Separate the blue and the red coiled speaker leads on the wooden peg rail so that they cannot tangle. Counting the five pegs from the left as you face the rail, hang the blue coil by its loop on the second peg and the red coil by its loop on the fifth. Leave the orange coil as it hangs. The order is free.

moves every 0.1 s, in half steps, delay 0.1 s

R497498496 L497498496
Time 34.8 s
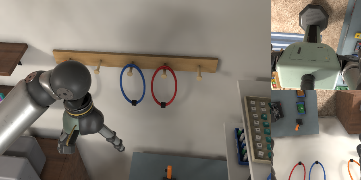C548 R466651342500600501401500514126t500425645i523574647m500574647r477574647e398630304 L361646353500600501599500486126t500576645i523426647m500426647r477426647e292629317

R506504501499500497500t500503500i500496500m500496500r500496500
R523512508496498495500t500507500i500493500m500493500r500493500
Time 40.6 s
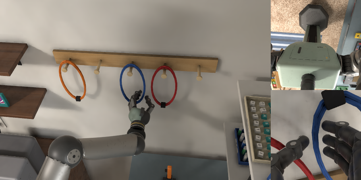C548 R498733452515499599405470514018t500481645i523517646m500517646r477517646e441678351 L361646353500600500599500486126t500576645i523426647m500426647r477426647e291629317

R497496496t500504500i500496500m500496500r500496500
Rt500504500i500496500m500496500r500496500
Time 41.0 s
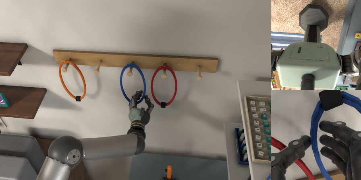C548 R499733452515499599406470514011t500484645i523514647m500513646r477513646e441678351 L361646353500600501599500486126t500576645i523426647m500426647r477426647e291629317

Rm500496500r500501500
Rm500496500
Rt500506498i500497499m500499499r500497499
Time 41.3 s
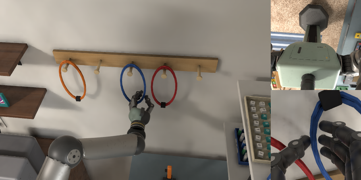C548 R499733452515499599406470514010t500483645i523514647m500511647r477513647e441678351 L361646353500600501599500486126t500576645i523426647m500426647r477426647e291629317

Rt500512495i500493498m500497498r500494498
Rt500517493i500491497m500494497r500491497
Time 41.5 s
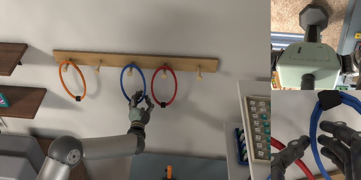C548 R498733452515499599405470514009t500483645i523514646m500510647r477513646e441678351 L361646353500600501599500486126t500576645i523426647m500426647r477426647e291629317

R495496497t500515494m500493497
R493496496
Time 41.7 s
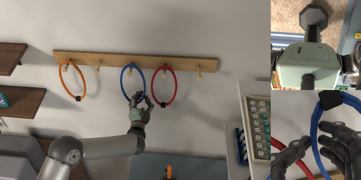C548 R499733452515499599406470514007t500485644i523513646m500510646r477512646e441678351 L361646353500600501599500486126t500576645i523426647m500426647r477426647e291629317

hold
hold
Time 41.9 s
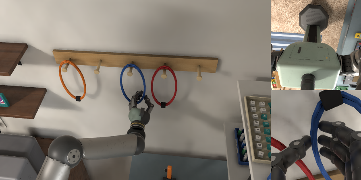C548 R498733451515499599406470514007t500486644i523513646m500510646r477512646e440678351 L361646353500600501599500486126t500576645i523426647m500426647r477426647e291629317

R496478495i500492497e488496505
R496464491e473490508
